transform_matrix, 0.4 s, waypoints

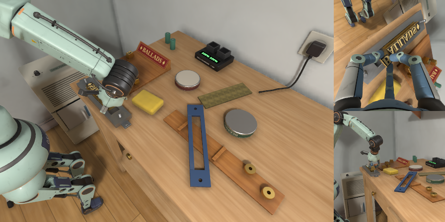R 364 -178 1048, -9 58 -81, 80 53 29, 21, tips 0 -22 147, 8 4 142, -20 13 146. Base. Camera 270 -696 1577, 36 52 -78, 82 -57 0
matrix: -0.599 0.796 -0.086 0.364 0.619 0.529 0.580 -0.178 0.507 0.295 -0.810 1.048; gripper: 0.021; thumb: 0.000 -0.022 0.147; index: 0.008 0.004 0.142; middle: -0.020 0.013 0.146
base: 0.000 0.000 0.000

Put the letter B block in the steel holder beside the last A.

matrix: -0.587 0.805 -0.083 0.362 0.636 0.522 0.569 -0.176 0.501 0.281 -0.818 1.045; gripper: 0.007; thumb: 0.000 -0.014 0.143; index: 0.009 0.005 0.142; middle: -0.013 0.000 0.141
